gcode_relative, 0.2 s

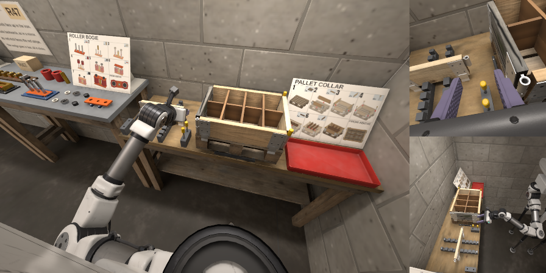R 742 283 986, 84 3 -54, 3 -100 0, 50. Base. Camera 246 23 1411, 66 20 -73, 29 -96 0

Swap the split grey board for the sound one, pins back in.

G91 G1 X5.6 Y-20.5 Z29.7 A0.2 B2.7 C0.1 S49.6
